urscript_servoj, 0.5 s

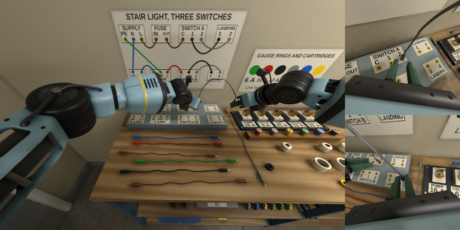R joints 129 60 -103 106 75 -48 34, 620 -279 148, 62 25 -74, 34 -94 -3, 12. L joints 120 2 -104 65 72 -42 41, 682 -102 93, 56 -39 -73, -58 -82 0, 23. Torso joints 412. Base. Head 0 42. Camera 195 0 465, 74 0 -67, 0 -100 0
servoj([2.2435, 1.0460, -1.7947, 1.8418, 1.3068, -0.8460, 0.5874]) # right
rq_move(226) # right
servoj([2.0865, 0.0302, -1.8082, 1.1287, 1.2568, -0.7413, 0.7088]) # left
rq_move(201) # left
set_torso([0.412])
set_base([0.000, 0.000, 0.0000])
set_head([0.0014, 0.7317])

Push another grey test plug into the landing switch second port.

servoj([2.1669, 0.8870, -1.7885, 1.6661, 1.2852, -0.7919, 0.5936]) # right
rq_move(254) # right
servoj([2.2086, 0.2820, -1.7949, 1.4955, 1.3982, -0.8573, 0.5380]) # left
set_head([0.0002, 0.7316])
